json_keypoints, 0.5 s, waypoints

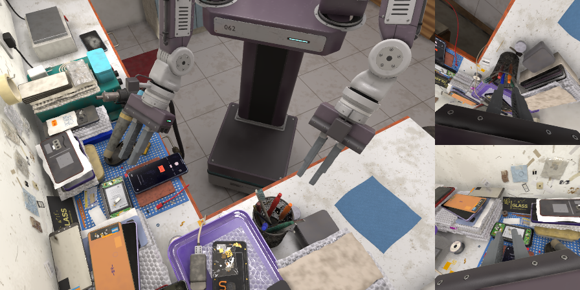R 624 -236 138, 72 -26 -64, -34 -94 0, 20. L 582 179 200, 55 -27 -79, 36 93 -6, 19. Camera 931 88 757, -54 -17 -82, -30 96 0
{"right": {"points": [536.6, -205.1, 214.9, 630.2, -217.8, 138.4, 616.8, -255.1, 138.4]}, "left": {"points": [515.8, 211.6, 294.7, 589.2, 197.3, 198.9, 575.1, 161.5, 201.2]}}

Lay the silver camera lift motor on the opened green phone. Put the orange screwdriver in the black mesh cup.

{"right": {"points": [536.3, -204.8, 215.2, 630.0, -217.5, 138.6, 616.5, -254.9, 138.7]}, "left": {"points": [491.4, 220.2, 311.2, 564.3, 205.7, 215.0, 550.2, 170.0, 217.4]}}
